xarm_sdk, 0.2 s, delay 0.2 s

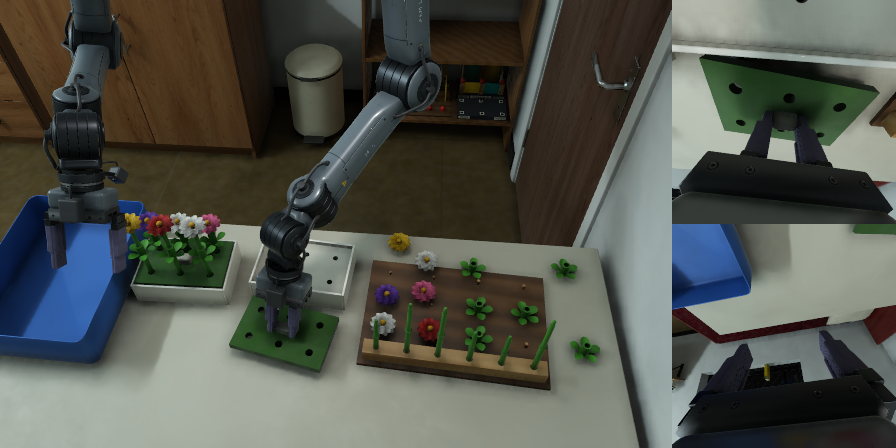R 450 -219 1041, 57 0 -82, 0 100 0, 94. L 406 72 809, 33 -7 -94, 20 98 0, 33. Base. Camera 964 294 1787, -64 -12 -76, -12 99 -5
right.set_servo_cartesian([449.8, -219.2, 1041.5, -179.8, 34.9, -179.7])
right.set_gripper_position(850)
left.set_servo_cartesian([406.2, 72.0, 809.4, 180.0, 19.9, 168.6])
left.set_gripper_position(300)
base.move(0.0, 0.0, 0.0)

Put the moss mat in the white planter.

right.set_servo_cartesian([449.9, -219.4, 1041.5, -179.7, 34.9, -179.7])
left.set_servo_cartesian([387.9, 70.6, 865.1, 180.1, 20.0, 171.8])
left.set_gripper_position(250)
